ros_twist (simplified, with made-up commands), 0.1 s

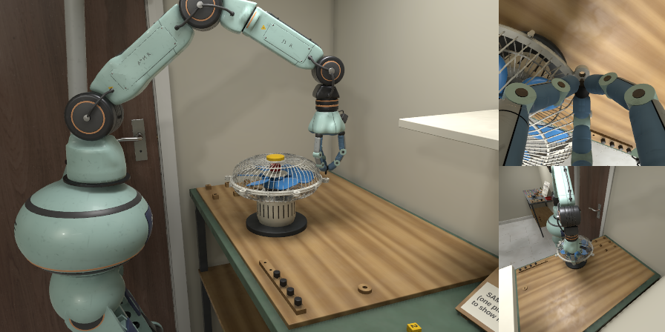R 558 -162 191, 0 0 -100, 0 -100 0, 8, tips 0 -11 146, 10 6 146, -11 6 146. Base. Camera 18 -1115 494, 31 91 -27, 94 -33 -3

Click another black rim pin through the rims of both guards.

twist: {linear: {x: -0.004, y: -0.002, z: -0.044}, angular: {x: 0.00, y: 0.00, z: 0.00}}
gripper: {position: 0.010}
thumb: {thumb_x: 0.000, thumb_y: 0.000, thumb_z: 0.000}
index: {index_x: 0.000, index_y: 0.000, index_z: 0.000}
middle: {middle_x: 0.000, middle_y: 0.000, middle_z: 0.000}
cmd_vel: {linear: {x: 0.000, y: 0.000}, angular: {z: 0.00}}
